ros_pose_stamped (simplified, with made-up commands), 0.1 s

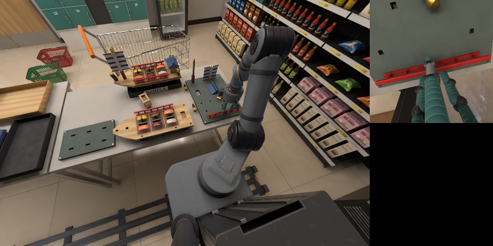R 423 -256 33, 0 0 -100, 50 -87 0, 38. Base. Camera 6 148 728, 50 -16 -85, -30 -95 0
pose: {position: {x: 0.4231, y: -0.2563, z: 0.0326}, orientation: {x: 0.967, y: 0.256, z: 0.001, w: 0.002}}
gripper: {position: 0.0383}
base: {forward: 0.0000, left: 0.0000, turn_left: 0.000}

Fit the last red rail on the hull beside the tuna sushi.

pose: {position: {x: 0.4241, y: -0.2566, z: 0.0326}, orientation: {x: 0.967, y: 0.256, z: 0.001, w: 0.002}}
gripper: {position: 0.0003}
